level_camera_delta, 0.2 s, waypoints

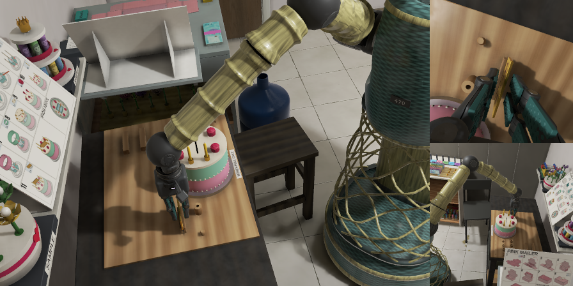R -214 1033 824, 0 100 0, -99 0 -17, 20. Camera 1104, -8 69 72, 99 11 0

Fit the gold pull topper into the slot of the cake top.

R500500500500500500480
